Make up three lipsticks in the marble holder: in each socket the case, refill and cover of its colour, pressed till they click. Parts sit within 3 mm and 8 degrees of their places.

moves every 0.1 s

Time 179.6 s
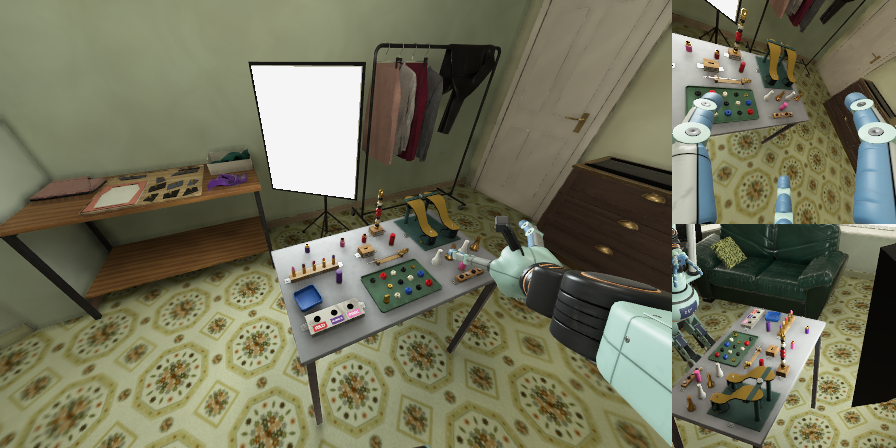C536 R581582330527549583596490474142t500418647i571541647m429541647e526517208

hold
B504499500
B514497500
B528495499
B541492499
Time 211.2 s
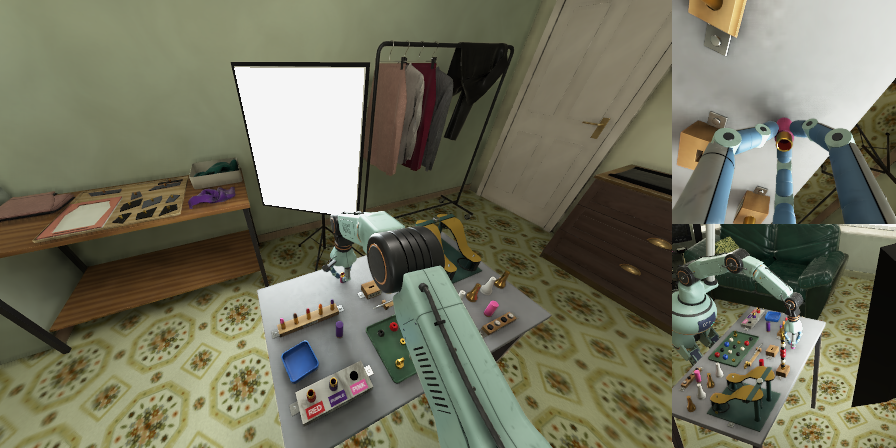C536 R505666393500600500468500595016t500484646i514508646m486509646e526569317

R501484493
R501479486
R501477475
R502480465
R503483457500500500500
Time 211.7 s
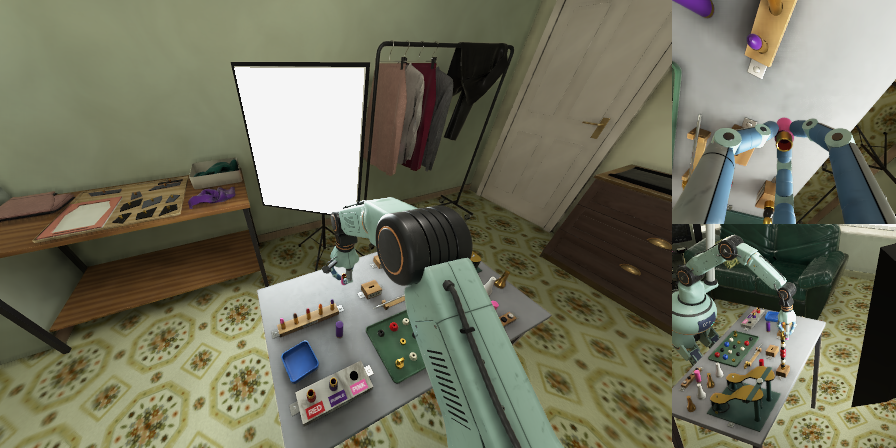C536 R506656380500600500468500595016t500484646i514508646m486509646e528554309

R503486454
R503489452
R503491450
R503494449
R504496450
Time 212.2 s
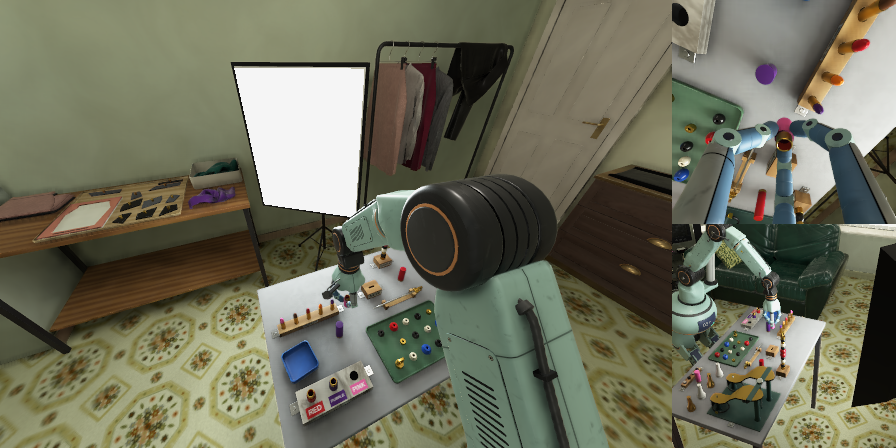C536 R507651353500600501468499595016t500484646i514508646m486509646e530534293

R504498450
R503499450
R503501450
R503503450
R503506451
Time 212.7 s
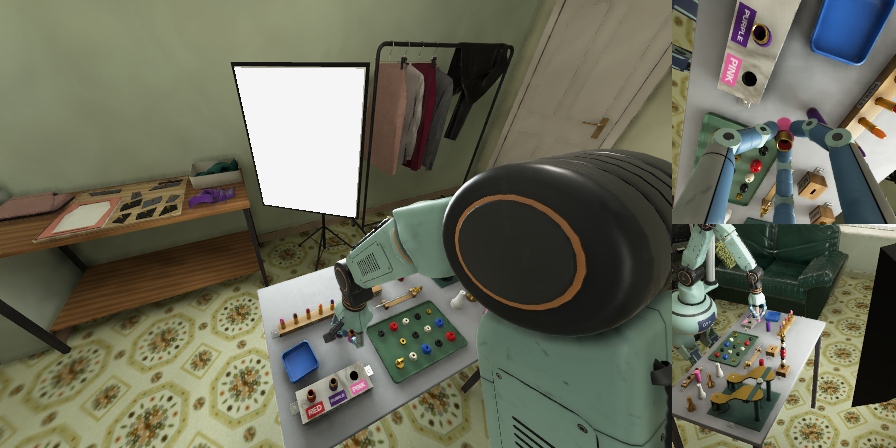C536 R509652325500600501468499595016t500484646i514508646m486509646e533523278

R503509455
R503512463
R502513471i489495494
R501511483
R500509493
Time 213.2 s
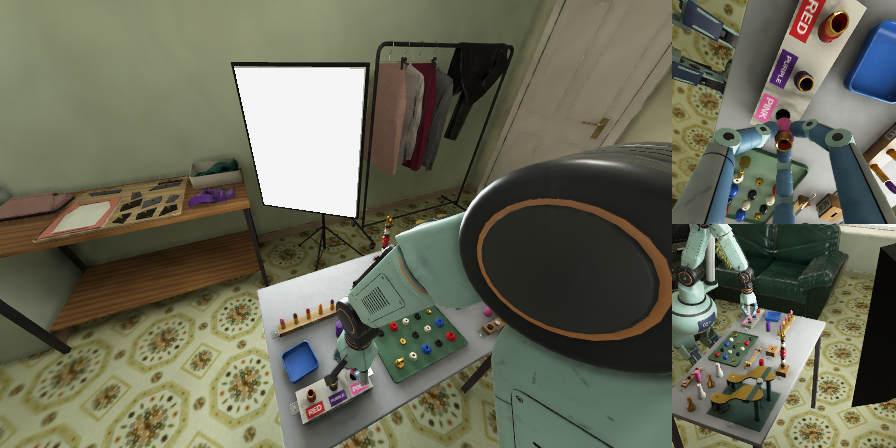C536 R510658310500600500468500595016t500484646i514508646m485509646e533521273

R500505499
R500502500
hold
hold
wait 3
R499505498
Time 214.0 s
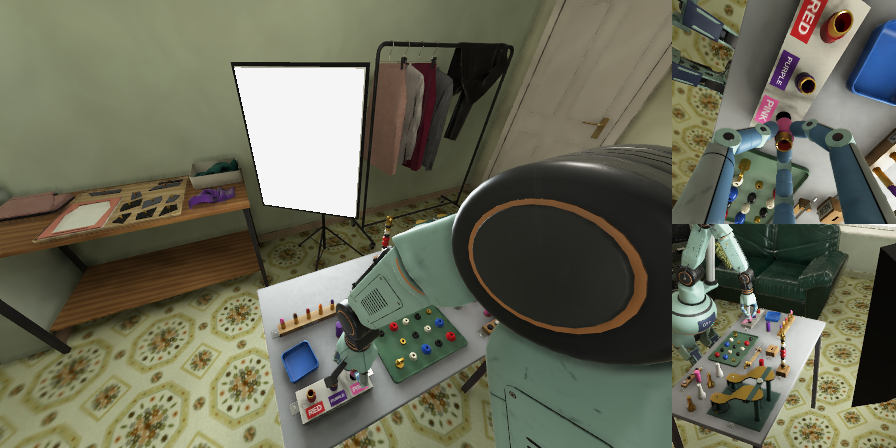C536 R510659310500600500468500595016t500484646i514508646m485509646e533521274

R499509496
R500509498
R501507501
R501506501
R500505500
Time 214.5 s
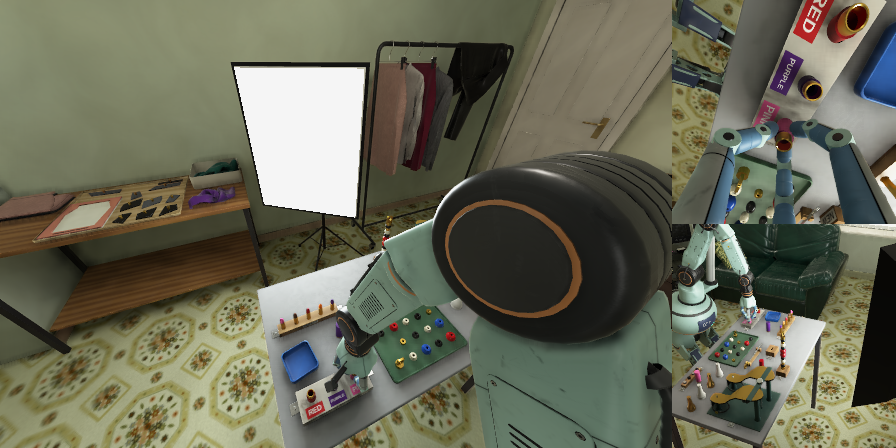C536 R510664309500600500468500595016t500484646i514508646m485509646e531524277

hold
hold
hold
R500503500
R500507500
R500507500
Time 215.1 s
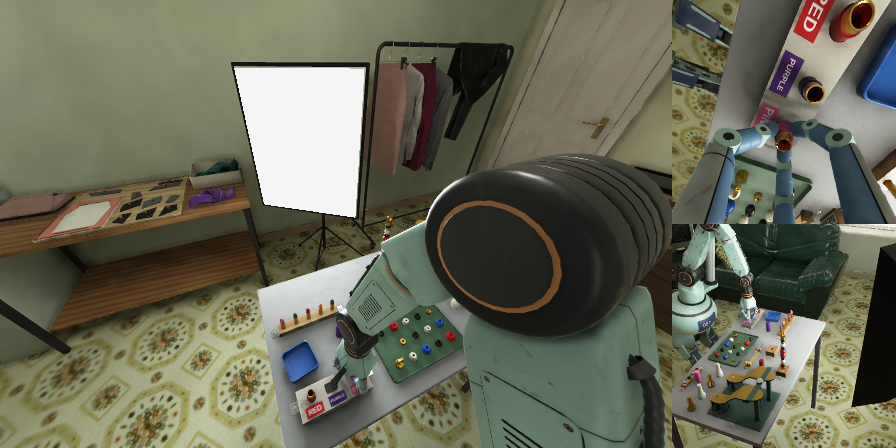C536 R510666309500600500468500595016t500484646i514508646m485509646e530525279

R500505500
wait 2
Rt500505498i493496497m508495496
R500500499t500502499i497498499m503498499
Rt500499500i501500500m499501500
Rt500497500i503501500m497501500
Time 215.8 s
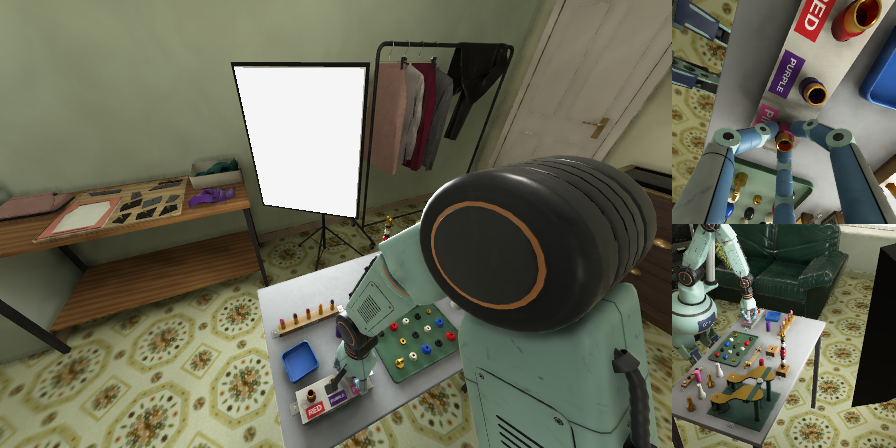C536 R510666309500600500468500595018t500484646i515509646m484510647e530525279

R500500500t500495500i504502500m496502500
R500499500t500488500i510506500m490505500
R500498500t500490500i508505500m492504500
R500498500i506503500m495503500
R499498500
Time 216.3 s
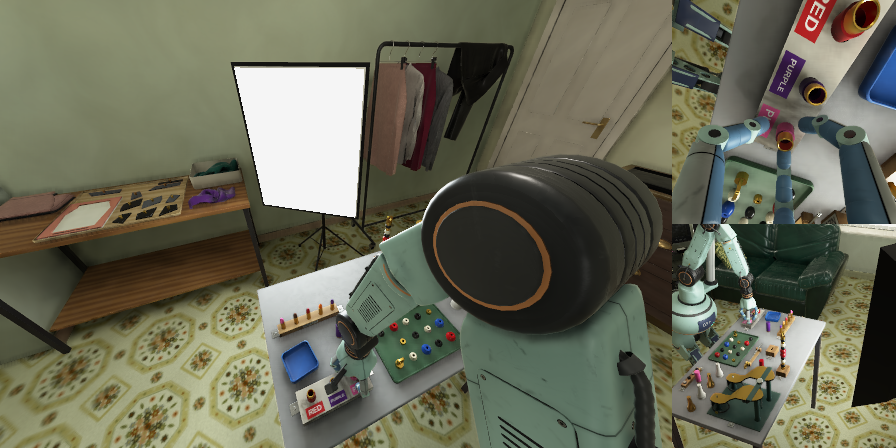C536 R510666309500600500468500595040t500472646i524514646m475514647e530525279

hold
hold
hold
R500495500t500504500i496498500m504497500
R500489501
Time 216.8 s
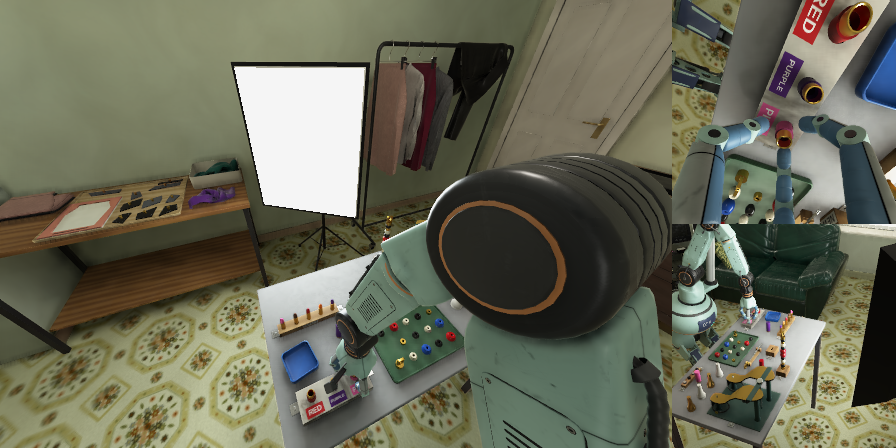C536 R509664309500600500468500595037t500474646i523513646m477513647e530524278

R497481505t500504500
R492476510i497498499m504498499
R484477520500499500500t500499500i500500501m501500500
R476480530500498500500t500503499i496498498m505498498
R471485536500498500500t500499500i501500500m500501500
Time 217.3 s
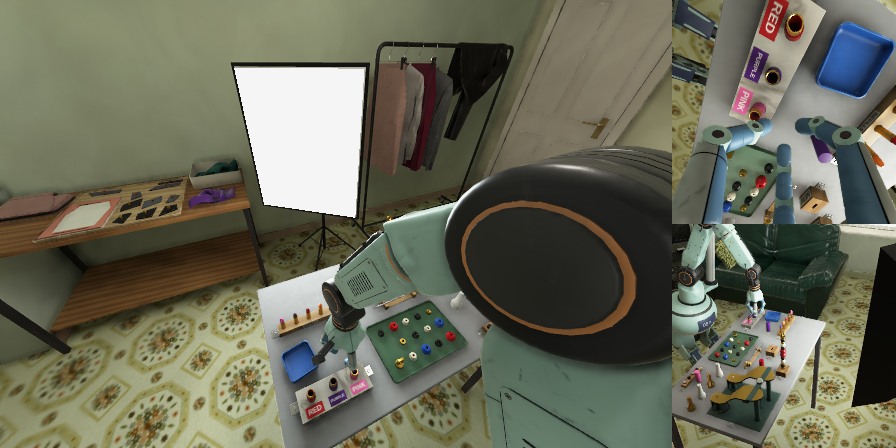C536 R501653319500600500466500594028t500477646i519511646m482511646e532522274

R468489539500498500500t500503500i496498499m504498499
R467492541500497500500t500505498i494496497m506496497
R467495542500497500500t500508497i490495496m509494496
R467499542500497501500t500498501i503502502m496502502
R469501539
